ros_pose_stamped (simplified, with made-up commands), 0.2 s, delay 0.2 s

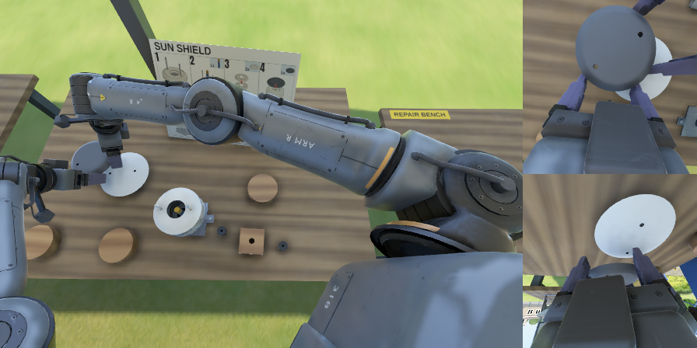R 744 -52 89, 24 33 -91, -86 51 -3, 80. L 745 48 90, 23 -33 -92, -87 -50 -3, 80. Camera 193 -47 682, 22 -32 -92, -82 -58 0
right_pose: {position: {x: 0.7441, y: -0.0523, z: 0.0891}, orientation: {x: -0.487, y: 0.848, z: 0.089, w: 0.190}}
right_gripper: {position: 0.0803}
left_pose: {position: {x: 0.7448, y: 0.0478, z: 0.0896}, orientation: {x: 0.845, y: -0.493, z: 0.186, w: 0.089}}
left_gripper: {position: 0.0800}

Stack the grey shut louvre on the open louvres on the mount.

right_pose: {position: {x: 0.7403, y: -0.0849, z: 0.0891}, orientation: {x: -0.470, y: 0.857, z: 0.087, w: 0.193}}
right_gripper: {position: 0.0799}
left_pose: {position: {x: 0.7458, y: 0.0102, z: 0.0894}, orientation: {x: 0.831, y: -0.516, z: 0.185, w: 0.096}}
left_gripper: {position: 0.0796}
